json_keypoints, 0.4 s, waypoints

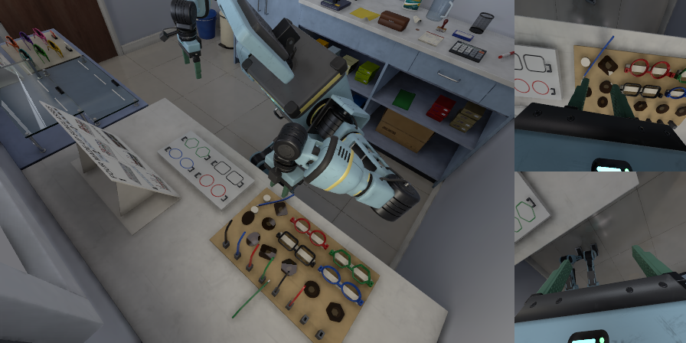R 401 -278 204, 0 0 -100, 0 -100 0, 110. L 387 347 140, 0 -1 -100, -17 99 -1, 40. Base. Camera 702 662 793, -35 -49 -80, -85 52 6
{"right": {"points": [401.2, -278.5, 324.1, 401.3, -213.3, 204.2, 401.2, -343.3, 204.0]}, "left": {"points": [386.9, 348.3, 260.1, 381.9, 377.1, 139.8, 392.3, 317.6, 140.3]}, "base": [0.0, 0.0, 0.000]}

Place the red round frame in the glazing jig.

{"right": {"points": [401.3, -278.3, 323.9, 401.3, -213.3, 203.9, 401.3, -343.3, 203.9]}, "left": {"points": [336.2, 476.3, 185.5, 327.2, 504.6, 65.3, 344.2, 446.6, 65.6]}}
